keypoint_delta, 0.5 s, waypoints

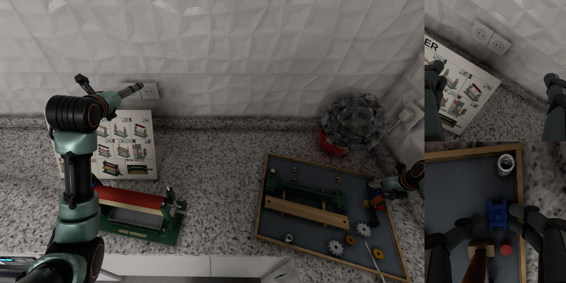R 648 714 360, 8 96 26, 95 0 -32, 35, tips 0 -27 145, 12 26 147, -12 25 147. L -288 372 501, -7 49 87, 87 -40 29, 126, tips 0 75 145, 12 -74 147, -12 -74 147. Base. Head 0 49. Camera 757, 0 75 66, 100 0 0

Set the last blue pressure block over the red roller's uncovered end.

R501511502496500502504499499t500500500i500500500m500500500 L500500499500500501500500501 B500500500 E499500
